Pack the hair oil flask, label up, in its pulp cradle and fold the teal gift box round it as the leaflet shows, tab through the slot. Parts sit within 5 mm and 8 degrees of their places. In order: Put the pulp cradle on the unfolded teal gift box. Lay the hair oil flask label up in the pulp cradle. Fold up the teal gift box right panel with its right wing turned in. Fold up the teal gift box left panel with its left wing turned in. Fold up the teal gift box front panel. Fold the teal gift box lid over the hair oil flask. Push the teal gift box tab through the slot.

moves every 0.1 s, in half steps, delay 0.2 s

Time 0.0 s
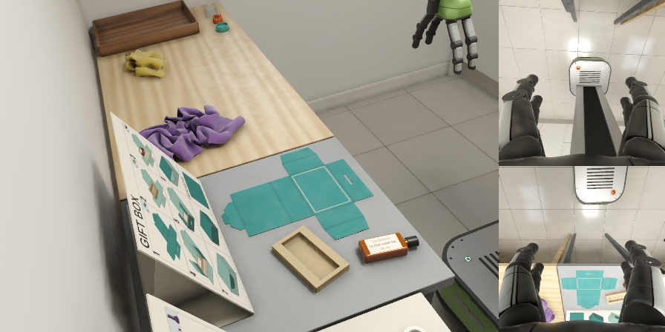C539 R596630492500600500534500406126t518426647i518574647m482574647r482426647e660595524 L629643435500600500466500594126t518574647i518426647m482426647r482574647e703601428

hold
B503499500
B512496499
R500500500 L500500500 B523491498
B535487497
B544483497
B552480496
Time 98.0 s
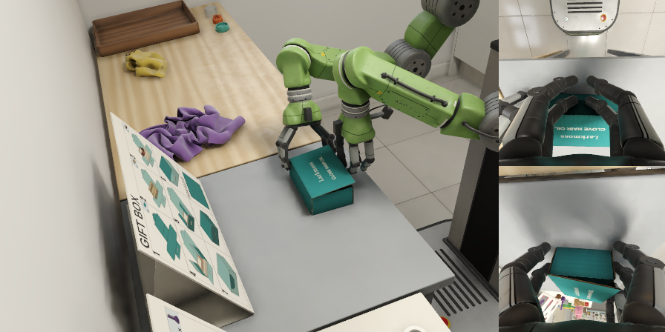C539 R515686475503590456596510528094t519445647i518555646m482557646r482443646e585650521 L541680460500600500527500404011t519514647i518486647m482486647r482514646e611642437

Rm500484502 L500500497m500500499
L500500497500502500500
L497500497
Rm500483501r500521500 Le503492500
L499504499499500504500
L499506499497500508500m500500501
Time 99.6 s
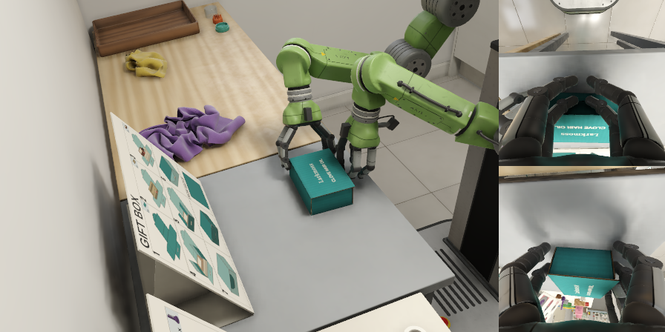C539 R515686476503590456596510528094t519445647i518555647m482556646r482443646e585650521 L540685460482598495526500403011t519514647i518486647m482487647r482514647e619648435

Rm500481501r500525500
Lm500499500
Rm500480501
Rm500480500r500526499 Lr500499500
Rt500495500i500505501m500484502r500522501 L503498500t500503499i500497500m500495500r500503500
Rt500489500i500510500m500491503r500515503 L513494502t500509499i500491500m500489500r500510500
Rt500488500i500517500m500499505r500508505 L524488504t500514500i500486500m500481500r500518500
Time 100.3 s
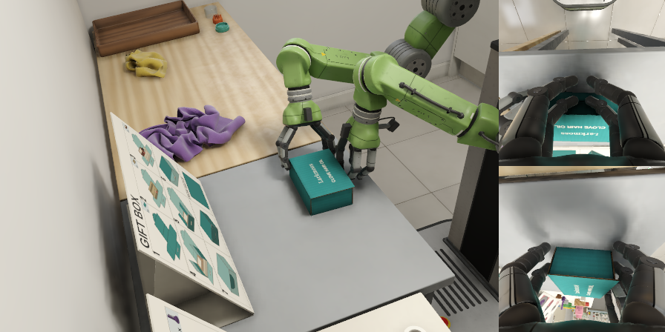C539 R515686475503589455596510527094t519445647i518555646m482556646r482443646e585650521 L540685460480598495526500403011t519514647i518486647m482487646r482514647e620648434

Rt500486500i500520499m500504505r500501506 L538480507t500517500i500482500m500478499r500520500
Ri500517497m500506503r500498504 L547466508499500501500t500518500i500481500m500482500r500518500
R503500500i500510498m500507501r500495502 L552444499499500504500t500518500i500481500m500484500r500517500
R501492501t500498500i500501500m500507499r500493500e500502500 L554426492497500506500t500517500i500482500m500485500r500516500e536468482
R500476508501502499500i500495502m500506498r500492499e497504500 L551424489497500506500i500487500m500489500e533462482
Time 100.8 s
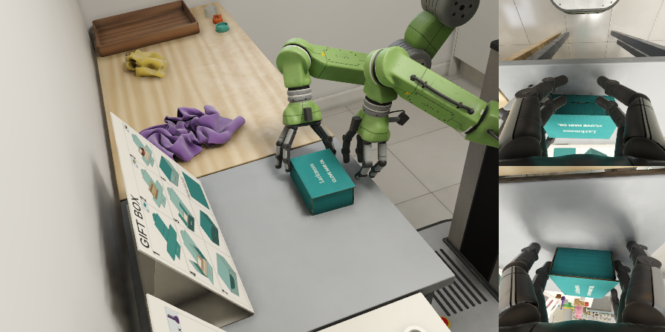C539 R515686476503589455595510528126t519428647i518578646m482563651r482442651e585650521 L547681461479598495526500403048t519533647i518468647m482465646r482534647e624647433

R494460517504502496500i500493502m500505497r500492497 L543438492499500504500
R491452523504504493500i500495501m500504497r500492496 L524466496
R486446525506504494500t500501500m500504497r500494496
R474444525509502494500
R462442524510500493500
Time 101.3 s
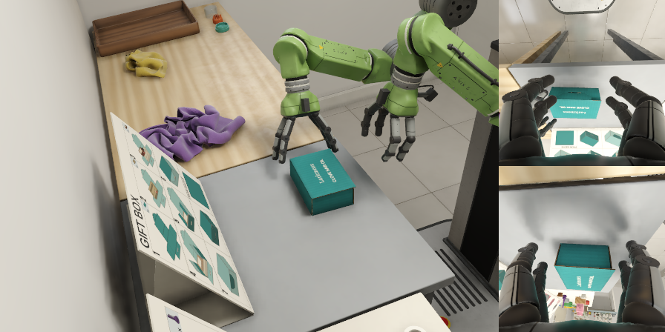C539 R514679479505590457596508526126t519426647i518574647m482571648r482431650e582648521 L557665459475597494526500403083t519549647i518450647m482450646r482549647e632641429

R460446519510500493500
R469458517507500496500
R484476510
hold
hold
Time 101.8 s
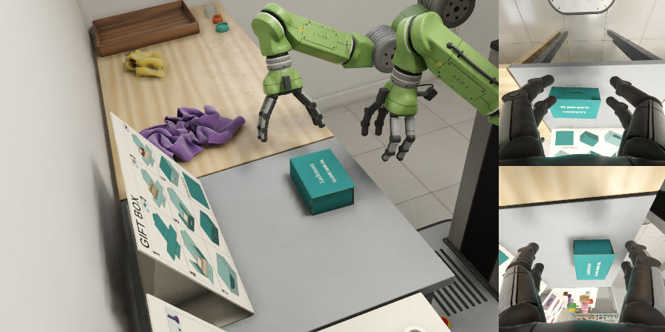C539 R506666484509593463597501526126t519427647i518574647m482574647r482427647e570637520 L557665459475597493526500403083t519550647i518450647m482450646r482549647e632640429

hold
hold
hold
hold
hold
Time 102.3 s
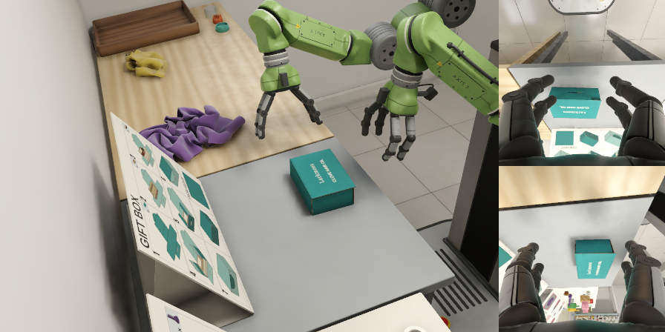C539 R505665485509593464597501526126t519427647i518574647m482574646r482427647e570636520 L557665459475597493526500403083t519550647i518450647m482450646r482549647e632640429

hold
hold
hold
hold
hold
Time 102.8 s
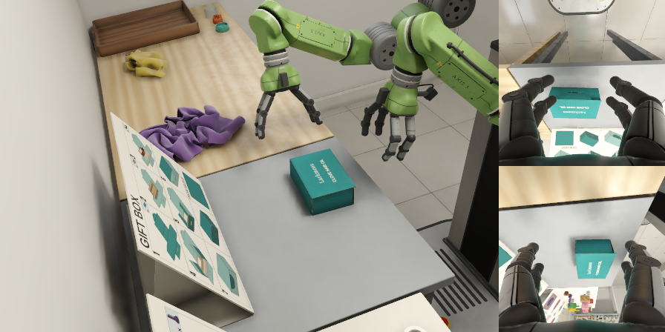C539 R505665485509593464597501526126t519427647i518574647m482574646r482427647e570636520 L557665459475597493526500403083t519550647i518450647m482450646r482549647e632640429

done
